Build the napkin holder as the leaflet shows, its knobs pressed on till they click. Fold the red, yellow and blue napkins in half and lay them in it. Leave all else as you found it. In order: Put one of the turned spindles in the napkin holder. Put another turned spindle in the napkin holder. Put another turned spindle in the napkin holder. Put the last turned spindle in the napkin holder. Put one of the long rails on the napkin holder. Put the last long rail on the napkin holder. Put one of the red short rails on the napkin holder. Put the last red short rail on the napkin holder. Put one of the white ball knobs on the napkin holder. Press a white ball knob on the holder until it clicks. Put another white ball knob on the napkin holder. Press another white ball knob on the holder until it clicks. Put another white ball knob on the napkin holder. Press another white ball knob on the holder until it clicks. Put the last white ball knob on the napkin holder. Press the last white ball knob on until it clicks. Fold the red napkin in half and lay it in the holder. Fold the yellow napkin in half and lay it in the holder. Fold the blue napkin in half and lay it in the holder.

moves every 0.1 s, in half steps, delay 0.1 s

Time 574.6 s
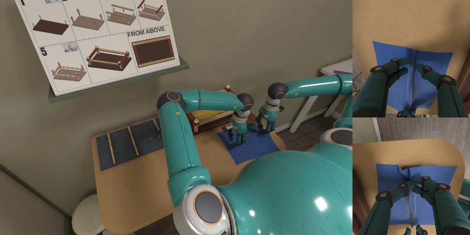C544 R601669402501600498538497408000t500498643i512510645m488508645e672597388 L563671385501600497462503592028t500524645i512479647m488479647e492596366

L500504504i500494500
Lt500501500
L502502504t500499500i500500499m500500499
L502502504
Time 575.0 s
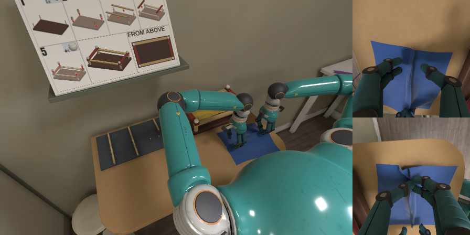C544 R601669402501600498538497408000t500498643i512510645m488508645e672597388 L563671386501600497462503592037t500528645i512473647m488474647e492596366

L500504502i500501500
L500504502
L500502504
hold
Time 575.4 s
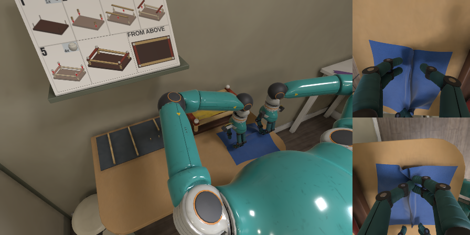C544 R601669402501600498538497408000t500498643i512510645m488508645e672597388 L563672387501600497462503592036t500527645i512474647m488474646e492597366

hold
L500506500
L500512500
L500514500
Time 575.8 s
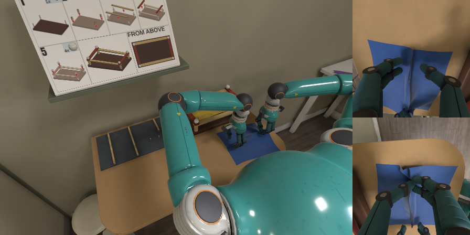C544 R601669401501600498538497408000t500498643i512510645m488508645e672597388 L563673387501600497462503592036t500527645i512474647m488474646e493597366

L500514500
L500514500
L500514500
L500514500
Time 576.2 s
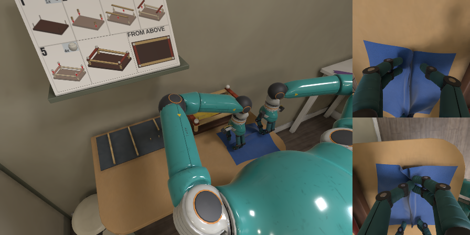C544 R601669402501600498538497408000t500498643i512510645m488508645e672597388 L563676387501600497462503592036t500527645i512474647m488474646e493599366

L500514500
hold
hold
Lt500501501
hold
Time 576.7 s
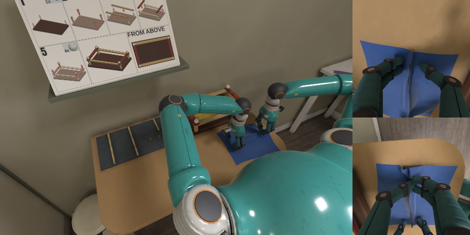C544 R601669401501600498538497408000t500498643i512510645m488508645e672597388 L563677387501600498462502592035t500527645i512474647m488474646e493600367

hold
L502506498504500502500
L502506498506500502500
Lt500501501
Li500499500
